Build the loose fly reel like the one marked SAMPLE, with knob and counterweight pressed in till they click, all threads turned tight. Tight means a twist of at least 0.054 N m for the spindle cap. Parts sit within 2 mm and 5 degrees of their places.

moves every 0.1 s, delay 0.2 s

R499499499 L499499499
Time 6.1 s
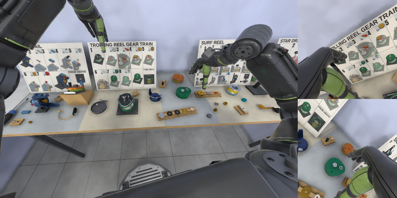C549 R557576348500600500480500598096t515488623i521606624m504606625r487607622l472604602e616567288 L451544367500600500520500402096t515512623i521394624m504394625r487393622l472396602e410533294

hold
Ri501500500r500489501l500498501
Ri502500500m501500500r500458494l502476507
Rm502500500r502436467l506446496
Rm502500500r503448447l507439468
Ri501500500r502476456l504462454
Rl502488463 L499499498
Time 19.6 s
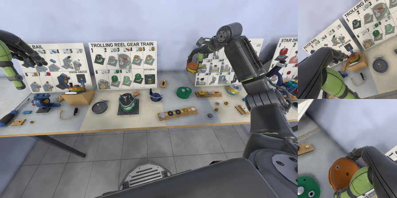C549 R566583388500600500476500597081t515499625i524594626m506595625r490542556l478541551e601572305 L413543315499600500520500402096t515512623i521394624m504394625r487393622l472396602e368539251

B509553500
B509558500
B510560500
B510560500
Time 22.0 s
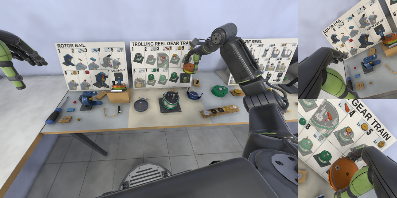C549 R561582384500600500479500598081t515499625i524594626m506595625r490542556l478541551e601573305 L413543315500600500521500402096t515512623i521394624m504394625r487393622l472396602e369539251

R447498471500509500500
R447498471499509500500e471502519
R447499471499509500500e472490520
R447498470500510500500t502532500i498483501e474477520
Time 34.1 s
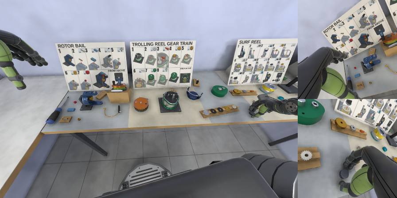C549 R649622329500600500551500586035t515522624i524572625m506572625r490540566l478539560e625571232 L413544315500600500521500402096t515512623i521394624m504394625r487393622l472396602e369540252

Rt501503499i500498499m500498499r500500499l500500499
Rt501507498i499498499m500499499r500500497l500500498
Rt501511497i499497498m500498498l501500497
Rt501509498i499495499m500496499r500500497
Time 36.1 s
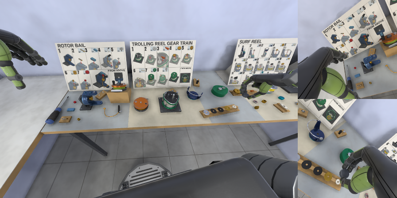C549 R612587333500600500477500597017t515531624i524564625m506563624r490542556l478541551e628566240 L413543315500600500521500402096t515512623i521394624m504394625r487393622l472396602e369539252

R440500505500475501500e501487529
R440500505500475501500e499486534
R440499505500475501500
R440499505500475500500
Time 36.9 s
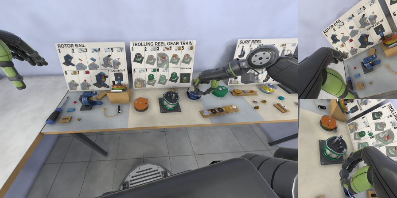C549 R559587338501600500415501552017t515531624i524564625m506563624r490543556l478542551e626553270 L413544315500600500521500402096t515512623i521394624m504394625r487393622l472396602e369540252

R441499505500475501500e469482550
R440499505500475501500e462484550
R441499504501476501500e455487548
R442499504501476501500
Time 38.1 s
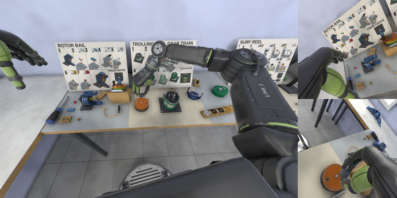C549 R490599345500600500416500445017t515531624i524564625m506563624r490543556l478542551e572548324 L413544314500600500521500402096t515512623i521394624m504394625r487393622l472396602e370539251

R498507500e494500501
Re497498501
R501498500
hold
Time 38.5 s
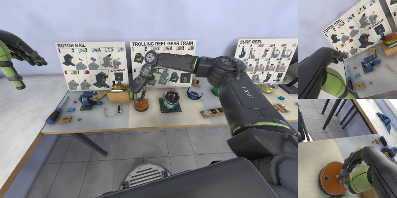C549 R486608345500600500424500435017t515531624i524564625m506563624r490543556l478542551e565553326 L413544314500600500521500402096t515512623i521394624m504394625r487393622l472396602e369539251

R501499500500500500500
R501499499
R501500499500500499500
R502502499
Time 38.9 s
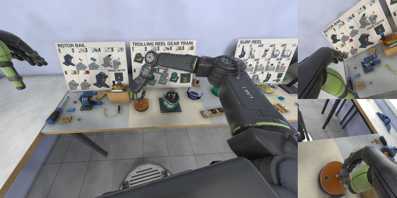C549 R486608346500600500423500436017t515531624i524564625m506563624r490543556l478542551e565553326 L413544314500600500521500402096t515512623i521394624m504394625r487393622l472396602e369539251

R503504499500500498500
R504507500500500497500
R504507500500500497500
R503506499
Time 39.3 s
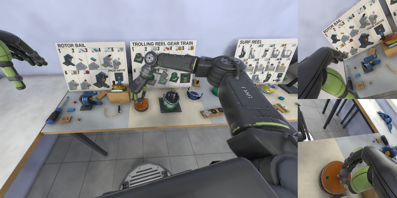C549 R486610345502600500423501436017t515531624i524564625m506563624r490543556l478542551e565553326 L413544314500600500521500402096t515512623i521394624m504394625r487393622l472396602e369539251

R501504499
R501502499
R501501499
hold
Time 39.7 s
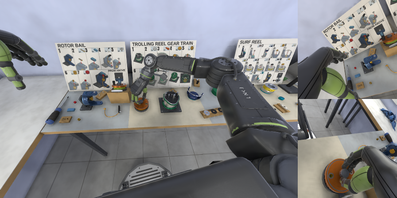C549 R487613346505600500424503436017t515531624i524564625m506563624r490543556l478542551e564554326 L413544314500600500521500402096t515512623i521394624m504394625r487393622l472396602e369539251

Rt501506498i499496499m500499500
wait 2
Rr500500501
hold
R502500499
R503500499
hold
Rt502507498m500497499
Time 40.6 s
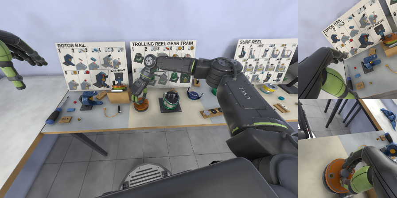C549 R487613346504600500424503436017t515531624i524564625m506563624r490543556l478542551e564554326 L413544314500600500521500402096t515512623i521394624m504394625r487393622l472396602e369539251

Rt502508498i499495499r500500499
R502500499500502500500t502511497i498494498m500495498
R502501499501521502500t502517495i498491498m499493498e521496496
R502502499501542503500i498490497
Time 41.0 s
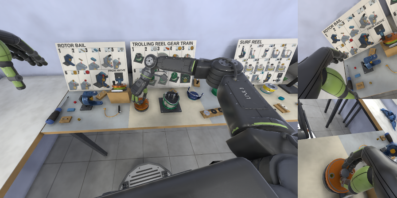C549 R487613346504600500423503436017t515531623i524564625m506563624r490543556l478542551e565554326 L413544314500600500521500402096t515512623i521394624m504394625r487393622l472396602e370539251

R503502498501546503500t502518494e536485489
R502502498501540502500
R500502498500536501500m500493497e510469493
R500502499500532500500
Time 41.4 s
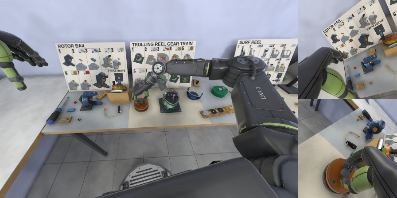C549 R487614346501600500401501486015t515532623i524563625m505562624r490543556l478542551e576551323 L413544315500600500521500402096t515512623i521394624m504394625r487393622l472396602e369540251

R501502499500528499500e491463496
R501502498499526500500e491474497
R501502498499525500500e498494499
R501503497499527499500e503517503
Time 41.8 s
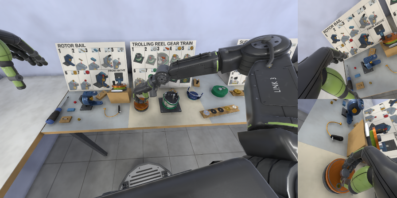C549 R487614346500600500405500532015t514532623i524563625m505562624r490543556l478542551e578536320 L413544315500600500520500402096t515512623i521394624m504394625r487393622l472396602e369540252

R500503498500534499500e505533506
R501502499500540499500e497535508
R501502499500545499500
R500503499500552499500
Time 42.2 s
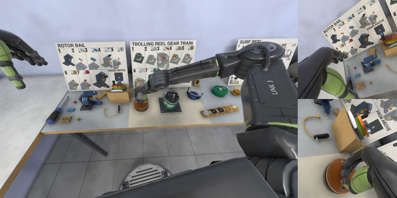C549 R487613345500600500430500571015t514532623i524563625m505562624r490543556l478542551e578540321 L413543315500600500521500402096t515512623i521394624m504394625r487393622l472396602e369539252

R500503499500555499500
R500503500500556498500e446502509
R501503500500557498500e445501506
R501502500500557498500e449501502
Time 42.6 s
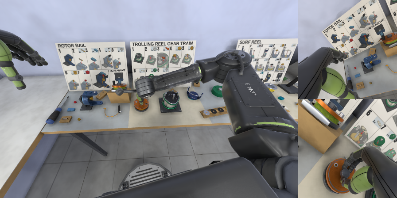C549 R487613345499600499500501600015t514532623i524563625m505562624r490543556l478542551e566547326 L413544315500600500521500402096t515512623i521394624m504394625r487393622l472396602e369539252

R501503500500556498500e452500498
R501503500500556498500t503517495i499492498e456497495
R501502500500541499500t502508498i499496499m500497499e468493495
R502501500500519499500t501500500i500501500m500501500
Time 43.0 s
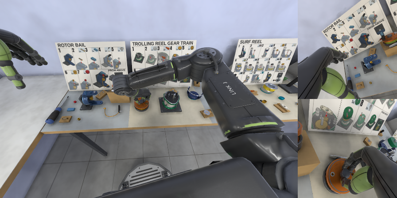C549 R487613345499600500568500574015t514532623i523562625m505562624r490543556l478542551e544546327 L413543315500600500521500402096t515512623i521394624m504394625r487393622l472396602e370539252

R502500500t500498500i500503500m500502500
R501498499t501496500i500505500m500505500
R501497499500485501500t501495500i500507500m500507500r500498502l500499502
R501498499500463501500t501494500m500506501r500499504
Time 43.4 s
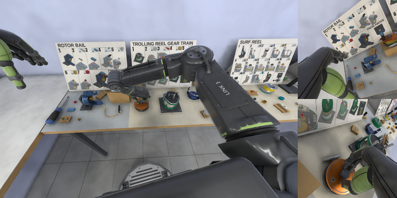C549 R487613345500600500590500544018t514529624i524563625m505563624r490543556l478542551e536545326 L414543315500600500520500402096t515512623i521394624m504394625r487393622l472396602e370539252

R502498498500449501500m501504501r500497505l501498505e530484501
R502498498500445501500m501502501r500499506l501499503
R502499499500445501500t500500501i500501501r500500504e542487498
R501499499500445501500r500500504l500500502
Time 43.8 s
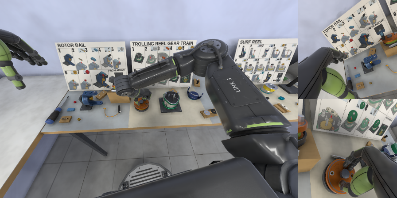C549 R487613345500600500551500586032t514523624i524570625m506570625r490541560l478540555e545540326 L414543314500600500521500402096t515512623i521394624m504394625r487393622l472396602e370539252

R501498499500445501500
R501499499500446502500e547499491
R501499500500450502500r500500501l500500502
R501498500500458502500e526495491
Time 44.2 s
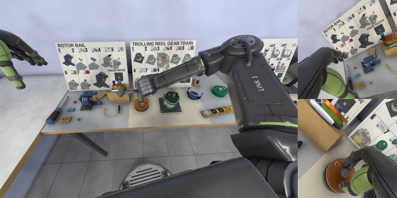C549 R487613345501600500470501595032t514523625i524571626m506571625r490540565l478540557e564537324 L413543315500600500521500402096t515512623i521394624m504394625r487393622l472396602e370539251

R501499500500463501500e513488493
R501498501500467501500
R501498502500472501500l501499501
R501498501500474501500e507510500
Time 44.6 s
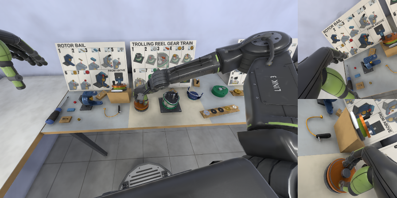C549 R487613345501600500418501558032t514523625i524571626m506571625r490540566l478540559e576534320 L413544315500600500520500402096t515512623i521394624m504394625r487393622l472396602e369540251

R500498501501475501500e511530503
R500499500500473501500e512543504
R501499500500468501500e504549505
R502499500501464501500e496549505 Le500500500
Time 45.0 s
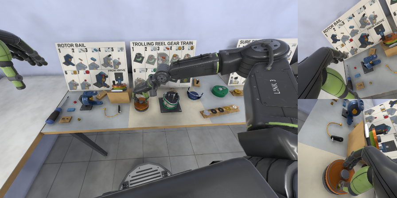C549 R487613345501600500402501522032t514523625i524571626m506571625r490540566l479539560e579538320 L413544315500600500521500402096t515512623i521394624m504394625r487393622l472396602e369540251

R501500500501461500500e483543506
R501501500500455500500
R500501500500455501500
R499500499500471501500
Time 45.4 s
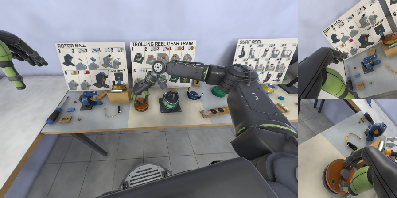C549 R487613345500600500403500474032t514523625i524571626m506571625r490540566l479539560e577559322 L413544315500600500520500402096t515512623i521394624m504394625r487393622l472396602e369539251

hold
hold
R502499500501500500500
hold
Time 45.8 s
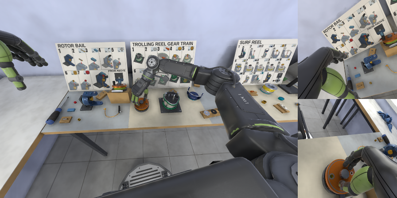C549 R487614345500600499423499436032t514523625i524571626m506571625r490540566l479539560e567563325 L413544314500600500521500402096t515512623i521394624m504394625r487393622l472396602e370540251

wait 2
Rt501502500i500498500
R501498499t501504499m500499500
R500497499t501509498i500496499m500497499r500500498l500500498
R500497499t500505500i500494500m500490501r500500501l500501500
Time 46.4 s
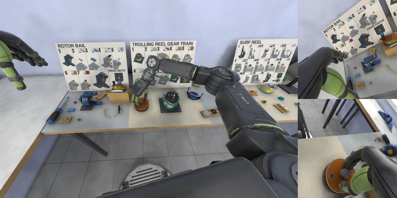C549 R487614345500600500423500436032t514523625i524571626m506571625r490540566l479539560e567563325 L413544314500600500521500402096t515512623i521394624m504394625r487393622l472396602e369540251

Rm500491501r500500501l500500501
Rt500496500i500496500m500496500l500500501
Rt500501499i500499499m500499499
Rt500507498i500497499m500497498r500500498l500500498
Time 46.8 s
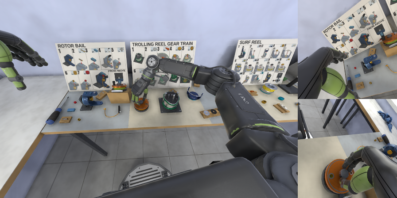C549 R487613345500600500423500436020t515529624i524565626m506563626r490540566l479539559e567563325 L413544314500600500521500402096t515512623i521394624m504394625r487393622l472396602e369540251

R502500499500504500500t501512498i499495499m500494498r500500497l501500497
R502501499500523499500t501509498m500495498e519497496
R502502498500542499500t501511497i499494498m499494498r500500497l501500497e533491492
R502501498500545500500t502513497i499493498r500500497e532484491
R502501498500540501500t502515496m500494498l500500498
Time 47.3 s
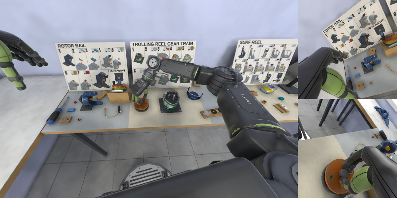C549 R487613345501600500414501448017t515530624i523563625m507561625r490540564l479539557e571562324 L413544314500600500521500402096t515512623i521394624m504394625r487393622l472396602e370540251

R501501498500537500500t503517495i499491497m500492497r500500497l500500498e516481495
R500501497499534500500l500500498
R500501497499532500500r500500497l500501498e504482498
R501502497500532500500t504517495l500501498
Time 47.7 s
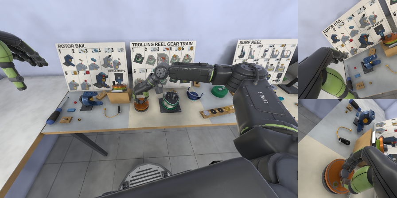C549 R487614346500600500400500509016t514531624i524563625m506561625r491540561l479539555e582555321 L413544315500600500520500402096t515512623i521394624m504394625r487393622l472396602e369540251

R501502497500532499500e493492502
R500502497499535499500r499501499l500501499
R500502498500539499500
R500502498500544499500
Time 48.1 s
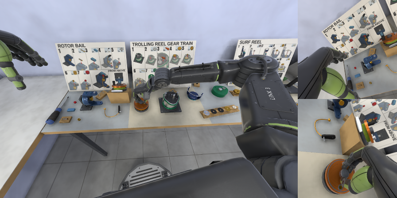C549 R487613345500600500416500555015t514531624i524563625m506561625r491540558l479540552e582548320 L413544315500600500521500402096t515512623i521394624m504394625r487393622l472396602e369539251

R500502498500550499500t504517494r500501499l500501499e462503512
R499502499500555499500
R499502499500557498500e445506510
R499502499500557498500r500502499
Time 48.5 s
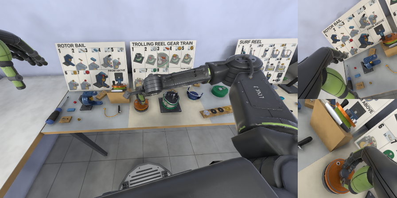C549 R487613345499600500467500595015t514531624i524563625m506561625r490541557l478541552e571550324 L413544315500600500521500402096t515512623i521394624m504394625r487393622l472396602e369539251

R499502499499556498500e447493502
R500502500499556499500e448485498
R500502501500557498500e453486495
R501501500500546498500t503510498i499495499m500497499e464490494
